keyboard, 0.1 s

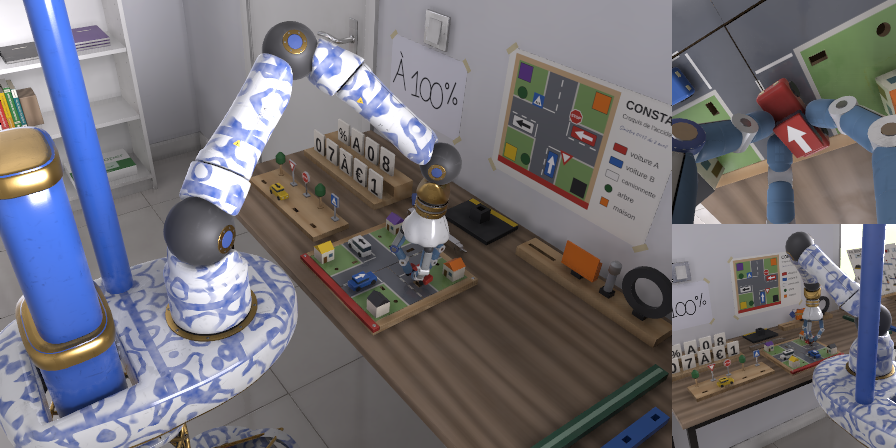R 165 773 942, -9 100 2, 91 9 -41, 18, tips 0 -16 143, 24 12 146, -9 1 143. Base. Camera 827, 0 57 82, 100 0 0

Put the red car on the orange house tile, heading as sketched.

> f1 x15
